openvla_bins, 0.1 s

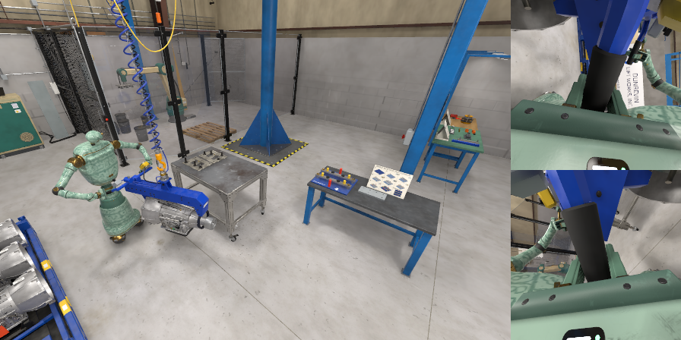R -1547 236 2374, 49 -18 85, 33 94 1, 33. L -1401 37 2711, -12 80 -58, -56 -54 -63, 33. Base. Camera 1616, 0 -86 -50

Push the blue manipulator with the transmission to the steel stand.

128 128 128 128 128 128 1 128 128 128 128 128 128 1 128 128 128
